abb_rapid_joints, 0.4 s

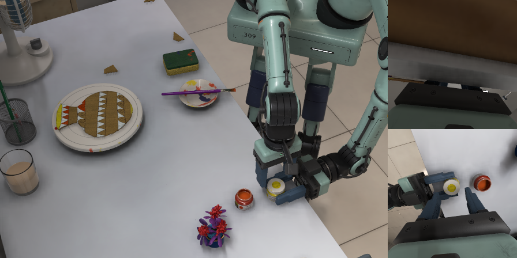R joints -34 76 -28 43 7 66 158, 517 79 813, 0 0 -100, 69 -73 0, 59. L joints 17 73 -3 88 -66 -74 1, 527 87 766, 71 -70 0, 70 71 0, 42. Torso joints 328. Camera 1338 224 1910, -61 -26 -75, -35 94 -3
T_ROB_R: MoveAbsJ [-34.0,76.5,-27.5,43.1,7.2,66.3,158.5], vmax, fine, tool0;
T_ROB_R: g_MoveTo 59.3;
T_ROB_L: MoveAbsJ [17.5,72.7,-2.8,88.4,-66.0,-73.7,0.8], vmax, fine, tool0;
T_ROB_L: g_MoveTo 41.8;
Set_torso [327.6];

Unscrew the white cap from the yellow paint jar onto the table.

T_ROB_L: MoveAbsJ [17.3,72.8,-2.4,90.3,-65.2,-74.2,-1.4], vmax, fine, tool0;
T_ROB_L: g_MoveTo 31.9;
